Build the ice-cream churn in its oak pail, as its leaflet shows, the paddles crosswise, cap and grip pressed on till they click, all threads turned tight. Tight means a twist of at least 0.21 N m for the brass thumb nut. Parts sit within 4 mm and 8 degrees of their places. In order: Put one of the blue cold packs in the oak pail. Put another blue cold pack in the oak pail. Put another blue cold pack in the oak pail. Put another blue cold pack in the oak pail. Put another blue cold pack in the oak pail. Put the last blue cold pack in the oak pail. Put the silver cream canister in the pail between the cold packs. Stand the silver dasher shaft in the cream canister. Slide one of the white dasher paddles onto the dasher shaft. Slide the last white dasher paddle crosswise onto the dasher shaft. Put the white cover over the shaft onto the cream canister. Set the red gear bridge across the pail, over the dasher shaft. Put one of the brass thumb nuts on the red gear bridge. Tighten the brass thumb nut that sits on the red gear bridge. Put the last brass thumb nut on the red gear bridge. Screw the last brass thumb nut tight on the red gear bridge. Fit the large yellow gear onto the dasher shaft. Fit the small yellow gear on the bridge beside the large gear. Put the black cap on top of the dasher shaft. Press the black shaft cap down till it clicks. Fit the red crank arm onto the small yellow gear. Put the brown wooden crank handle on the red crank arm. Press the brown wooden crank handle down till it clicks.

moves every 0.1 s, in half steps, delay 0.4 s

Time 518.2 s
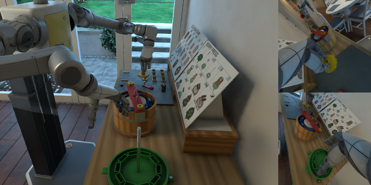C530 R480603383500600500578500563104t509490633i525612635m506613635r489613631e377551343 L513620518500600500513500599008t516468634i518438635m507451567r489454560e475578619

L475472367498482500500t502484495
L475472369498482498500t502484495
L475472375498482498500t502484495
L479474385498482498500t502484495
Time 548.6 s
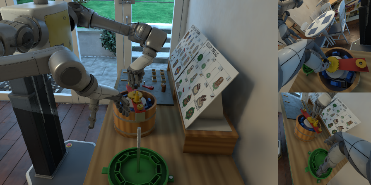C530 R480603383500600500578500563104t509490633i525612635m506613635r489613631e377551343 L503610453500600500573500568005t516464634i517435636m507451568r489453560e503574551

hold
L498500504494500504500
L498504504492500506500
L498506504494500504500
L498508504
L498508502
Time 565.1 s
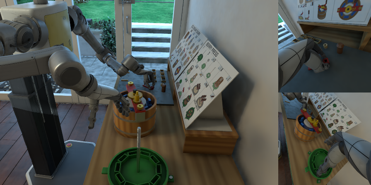C530 R480603383500600500578500563104t509490633i525612635m506613635r489613631e378551343 L528659544531591474436500423007t516466634i518434636m507453575r490457566e441627605

L493442472500520500500e526482507
L488446449500534500500t502482494m500499498r499499499e532478511
L485448427500548500500e538474509
L481444413500558500500t502482494m500499499r500498499e544470508
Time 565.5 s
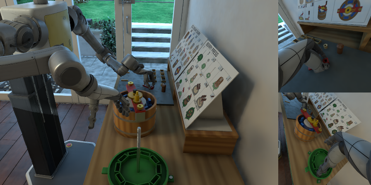C530 R480603383500600500578500563104t509490633i525612635m506613635r489613631e378551343 L528657543531591474436500423007t516466634i518434636m507453571r490456562e441626605

L482440403500566500500e552464504
L480442401498568500500e560460498
L480440399498566500500e566458493
L480440399498566500500
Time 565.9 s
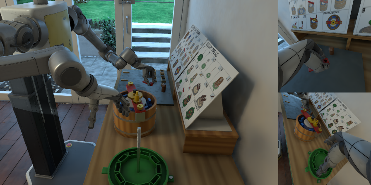C530 R480603383500600500578500563104t509490633i525612635m506613635r489613631e378552343 L526646533525591468421500439007t516466634i517434635m507452568r489455561e447622607

L480438399498568502500t502482494
L480440399498568502500t502482494
L480438399498566500500t502482494
L480438397498566500500t502482494
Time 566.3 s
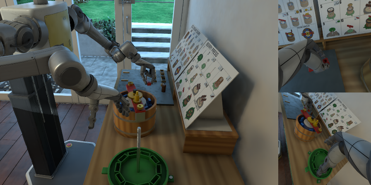C530 R480603383500600500578500563104t509490633i525612635m506613635r489613631e378552343 L522636515510592461403500476007t516466634i517434635m507452568r489453560e459615606

L480438395498566500500t502482494e582428443
L480438397498566502500t502482494e581422433
L480438397498566502500t502482494
L480438395498568500500t502482494
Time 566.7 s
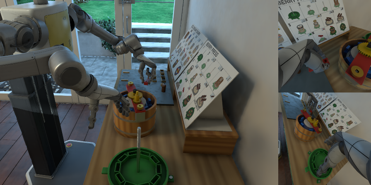C530 R480603383500600500578500563104t509490633i525612635m506613635r489613631e378552343 L516622491488592462404500529007t516466634i517434635m507452568r489453560e475605599

L480438395498566500500t502482494
L480438397498564500500t502482494
L482446407498556500500t502482494
L483458423498548500500t502482494
